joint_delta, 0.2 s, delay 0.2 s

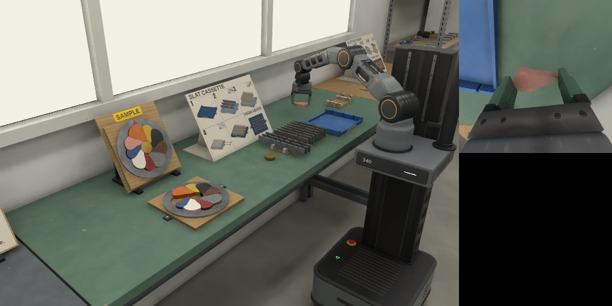R joints 110 56 58 0 65 -137, -148 -568 83, -1 -1 -100, 45 -89 1, 75. Torso joints 514. Base. Camera 1628 499 755, -68 -60 -43, -66 75 -2

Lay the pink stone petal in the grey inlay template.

R404366692500443808481 B500500500
